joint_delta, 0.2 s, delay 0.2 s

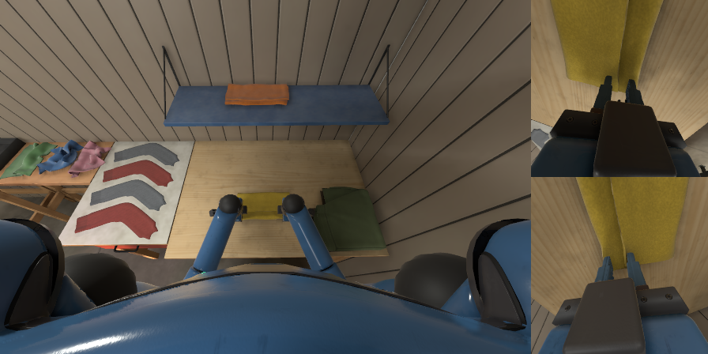R joints -24 -10 112 -5 -90 -67, 399 -96 32, 23 1 -97, 97 0 23, 28. L joints -19 -12 114 -4 -89 -71, 398 123 31, 23 0 -97, -97 0 -23, 28. Torso joints 696. Base. Head 0 58. Camera 99 0 828, 53 0 -85, 0 -100 0

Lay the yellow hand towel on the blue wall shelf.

R502515505545377503507 L500516506536373503507 B500500500
